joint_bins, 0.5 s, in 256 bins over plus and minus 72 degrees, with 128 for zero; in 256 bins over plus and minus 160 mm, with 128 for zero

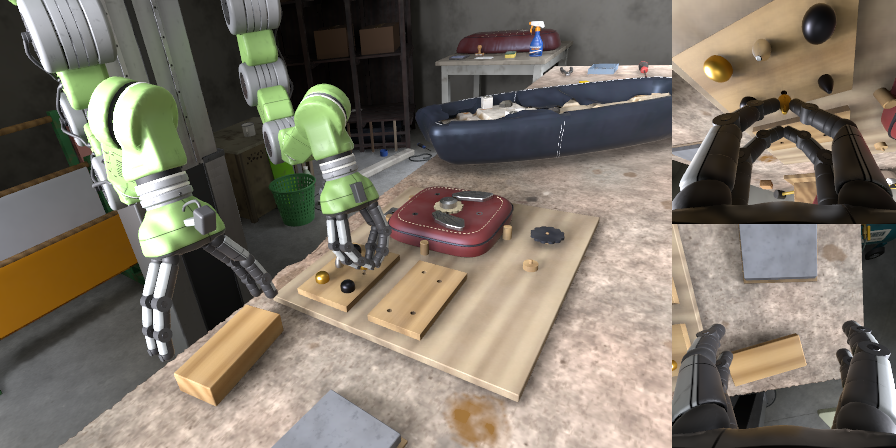R joints 17 -29 75 79 130 134 -152, 482 -322 135, 31 -9 -94, -10 -99 7, 126, tips 18 -74 147, 18 74 147, -18 74 147, -18 -74 147. L joints -31 -3 40 81 135 121 56, 514 -43 62, 33 -13 -94, 37 93 0, 9, tips 18 13 146, 18 -12 146, -18 -5 146, -18 5 146. Torso joints 750. Base. Camera 899 -543 472, -59 66 -47, 78 61 -12

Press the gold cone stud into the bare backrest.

128 128 128 128 128 128 128 255 128 128 128 128 128 128 128 128 128 128 128 128 141 128 137 127 122 142 115 0 128 128 128 128 128 128 128 128 128 128 128 128 128 128 128 128
